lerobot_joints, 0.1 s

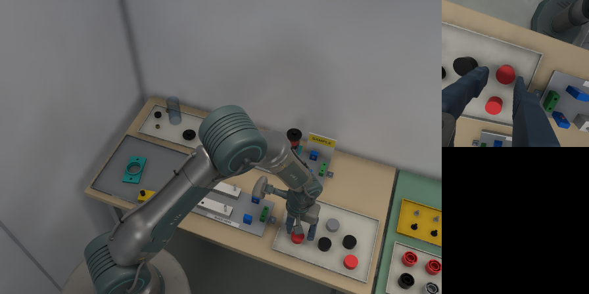R joints 30 40 112 0 29 -41, 468 -251 49, -1 1 -100, -19 98 1, 50. Torso joints 249. Base. Camera -148 -421 1261, 50 35 -79, 55 -84 -2
{"j1.pos": 30.0, "j2.pos": 40.1, "j3.pos": 111.6, "j4.pos": 0.4, "j5.pos": 28.7, "j6.pos": -41.2, "grip.pos": 55, "t1.pos": 249.3, "forward.pos": 0.0, "left.pos": 0.0, "turn_left.pos": 0.0}

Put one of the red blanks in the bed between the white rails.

{"j1.pos": 30.1, "j2.pos": 41.3, "j3.pos": 111.8, "j4.pos": 0.5, "j5.pos": 27.4, "j6.pos": -41.3, "grip.pos": 55, "t1.pos": 249.3, "forward.pos": 0.2, "left.pos": 0.1, "turn_left.pos": 0.0}
